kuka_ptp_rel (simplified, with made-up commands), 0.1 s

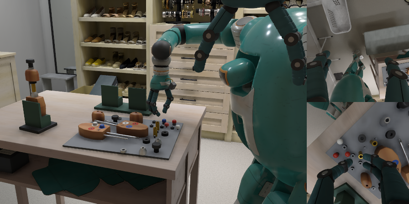R joints 74 67 -68 125 82 -85 40, 368 -196 90, 1 -1 -100, 83 56 0, 23, tips 0 -21 145, 12 19 147, -12 19 147. L joints 107 113 -67 111 -62 112 -7, 300 437 383, -1 0 -100, 82 -58 -1, 126, tips 0 75 145, 12 -74 147, -12 -74 147. Torso joints 475. Base. Camera 467 852 466, -6 -95 -31, -100 7 0

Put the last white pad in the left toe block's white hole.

R: PTP_REL {A1 0.40, A2 0.82, A3 -1.87, A4 2.61, A5 -0.92, A6 1.15, A7 -4.61}
R: GRIP(23.7)
